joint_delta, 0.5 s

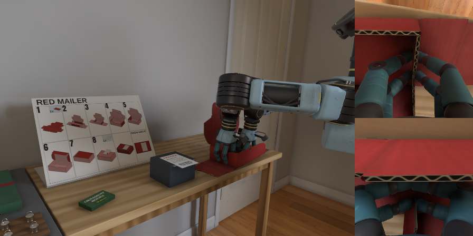R joints 80 32 -95 106 73 -80 -12, 445 -74 -6, 12 1 -99, 4 100 2, 0, tips 18 -7 105, 19 3 102, -19 6 105, -19 -9 106. L joints 96 37 -109 107 86 -72 -22, 455 116 19, 9 0 -100, 5 100 0, 0, tips 18 7 131, 19 -8 130, -19 -8 131, -19 7 131. Torso joints 574. Base. Camera 11 989 361, 62 -77 -18, -78 -63 4

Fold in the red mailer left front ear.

R503483549473508552478530t500483504i500519507m500518504r500481504 L493500494501490509504500t501496498i500506498m500506498r500494498 B500500500
